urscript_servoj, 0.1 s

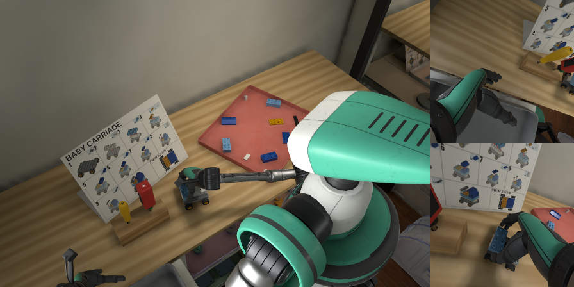R joints 30 -1 -55 87 -14 -83 86, 484 92 73, 13 25 -96, 90 -44 0, 70, tips 15 5 124, 24 90 126, 7 90 125, -10 42 57, -22 42 52. L joints 3 46 29 82 71 -98 23, 382 479 151, -20 -74 -64, -77 -29 57, 96, tips 15 12 123, 21 -106 124, 4 -106 125, -13 -107 122, -28 -104 102. Torso joints 321. Base. Camera -112 535 1225, 45 -45 -77, -71 -70 0
servoj([0.5220, -0.0216, -0.9554, 1.5106, -0.2394, -1.4519, 1.5076]) # right
rq_move(69) # right
set_thumb([0.015, 0.005, 0.124]) # right
set_index([0.024, 0.090, 0.126]) # right
set_middle([0.007, 0.090, 0.125]) # right
set_ring([-0.010, 0.042, 0.057]) # right
set_little([-0.022, 0.042, 0.052]) # right
servoj([0.0544, 0.7981, 0.5060, 1.4300, 1.2429, -1.7030, 0.4048]) # left
rq_move(0) # left
set_thumb([0.015, 0.012, 0.123]) # left
set_index([0.021, -0.106, 0.124]) # left
set_middle([0.004, -0.106, 0.125]) # left
set_ring([-0.013, -0.107, 0.122]) # left
set_little([-0.028, -0.104, 0.102]) # left
set_torso([0.321])
set_base([0.000, 0.000, 0.0000])

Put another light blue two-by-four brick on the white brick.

servoj([0.5346, 0.0185, -0.9566, 1.5778, -0.2377, -1.4928, 1.5106]) # right
rq_move(29) # right
set_thumb([0.015, -0.003, 0.124]) # right
set_index([0.024, 0.096, 0.125]) # right
set_middle([0.006, 0.097, 0.125]) # right
set_ring([-0.010, 0.041, 0.063]) # right
set_little([-0.022, 0.040, 0.056]) # right
servoj([0.0533, 0.7973, 0.5058, 1.4314, 1.2422, -1.7023, 0.4055]) # left
set_base([0.000, 0.000, 0.0002])
